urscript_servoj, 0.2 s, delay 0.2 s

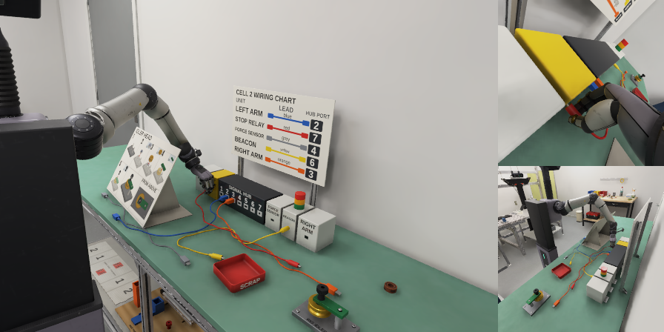R joints 125 48 -35 77 -48 -46 142, 235 -629 44, 5 -16 -99, -93 -37 1, 9, tips 11 27 104, 16 49 105, 3 48 106, -10 43 101. Torso joints 823. Base. Camera -904 -38 585, 78 -54 -32, -56 -83 4
servoj([2.1799, 0.8391, -0.6046, 1.3498, -0.8300, -0.8044, 2.4794])
rq_move(227)
set_thumb([0.011, 0.027, 0.104])
set_index([0.016, 0.049, 0.105])
set_middle([0.003, 0.048, 0.106])
set_ring([-0.010, 0.043, 0.101])
set_torso([0.823])
set_base([0.000, 0.000, 0.0000])

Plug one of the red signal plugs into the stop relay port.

servoj([2.1644, 0.8527, -0.5867, 1.3127, -0.8250, -0.8217, 2.4623])
rq_move(255)
set_thumb([0.016, 0.057, 0.091])
set_index([0.017, 0.033, 0.098])
set_middle([0.004, 0.037, 0.101])
set_ring([-0.010, 0.040, 0.100])
